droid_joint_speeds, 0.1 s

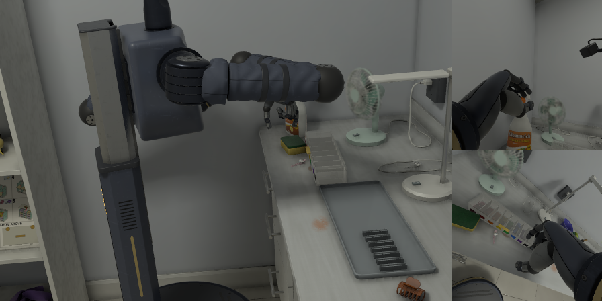R joints 82 12 -93 127 52 -115 126, 382 -4 172, 0 0 -100, 95 -31 0, 40, tips 15 9 124, 15 84 125, 6 44 75, -9 40 66, -21 39 60. L joints -50 20 8 137 24 27 27, 354 242 231, 89 -43 -13, -32 -40 -86, 15, tips 15 -32 124, 21 -62 125, 4 -62 125, -13 -62 121, -28 -64 109. Torso joints 661. Base. Camera -164 -1438 753, 23 89 -39, 96 -28 -8

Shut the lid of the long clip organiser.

done
